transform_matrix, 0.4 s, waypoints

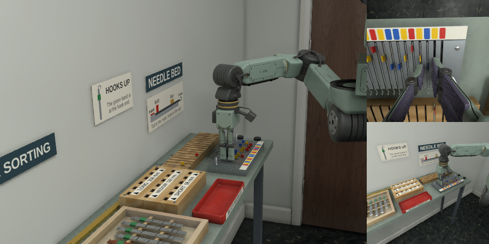R 581 -6 43, 0 0 -100, 2 100 0, 14. Base. Camera 220 1232 523, 37 -89 -28, -93 -37 -3
matrix: -1.000 0.017 -0.001 0.581 0.017 1.000 0.003 -0.006 0.001 0.003 -1.000 0.043; gripper: 0.014
base: 0.000 0.000 0.000

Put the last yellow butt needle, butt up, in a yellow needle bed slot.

matrix: -1.000 0.009 -0.001 0.603 0.009 1.000 0.004 0.014 0.001 0.004 -1.000 0.073; gripper: 0.010
